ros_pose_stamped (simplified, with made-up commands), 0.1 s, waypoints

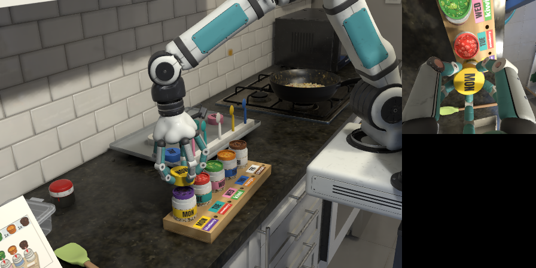R 415 357 135, -11 -2 -99, -45 89 4, 53, tips 0 -34 146, 33 -11 146, 20 28 146, -20 28 146, -33 -11 146. Base. Camera -153 1090 616, 53 -76 -38, -83 -56 -4
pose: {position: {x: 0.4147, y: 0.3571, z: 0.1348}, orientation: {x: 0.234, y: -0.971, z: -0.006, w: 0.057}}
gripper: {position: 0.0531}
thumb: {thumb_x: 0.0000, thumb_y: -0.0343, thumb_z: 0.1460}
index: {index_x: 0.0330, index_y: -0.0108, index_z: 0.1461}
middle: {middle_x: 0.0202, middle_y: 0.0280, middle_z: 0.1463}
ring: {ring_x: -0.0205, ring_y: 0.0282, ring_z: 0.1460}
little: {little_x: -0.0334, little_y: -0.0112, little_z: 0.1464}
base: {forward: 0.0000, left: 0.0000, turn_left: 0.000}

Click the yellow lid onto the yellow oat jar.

pose: {position: {x: 0.4002, y: 0.3715, z: 0.1290}, orientation: {x: 0.227, y: -0.972, z: -0.008, w: 0.059}}
gripper: {position: 0.0390}
thumb: {thumb_x: 0.0000, thumb_y: -0.0223, thumb_z: 0.1414}
index: {index_x: 0.0154, index_y: -0.0050, index_z: 0.1388}
middle: {middle_x: 0.0090, middle_y: 0.0128, middle_z: 0.1390}
ring: {ring_x: -0.0100, ring_y: 0.0132, ring_z: 0.1393}
little: {little_x: -0.0152, little_y: -0.0052, little_z: 0.1388}
base: {forward: 0.0008, left: -0.0001, turn_left: 0.000}
